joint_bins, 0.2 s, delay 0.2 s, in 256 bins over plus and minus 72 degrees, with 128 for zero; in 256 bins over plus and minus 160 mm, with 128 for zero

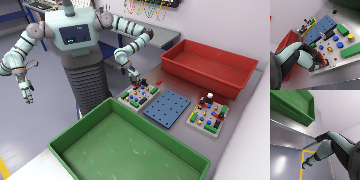R joints 37 55 -7 121 85 -117 77, 509 -291 192, 0 0 -100, 100 0 0, 81, tips 13 -10 103, 18 89 104, 3 90 105. L joints 53 68 -57 122 78 -121 152, 475 299 79, 1 0 -100, -68 -73 0, 23, tips 12 -19 104, 20 -55 105, 6 -55 106. Torso joints 201. Base. Camera 1290 36 783, -71 23 -67, 33 94 -3

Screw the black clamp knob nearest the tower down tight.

128 128 128 128 128 128 128 255 128 128 128 128 128 128 128 128 128 128 128 128 128 128 128 128 16 129 120 126 127 132 127 128 132 127 128 128 128 128
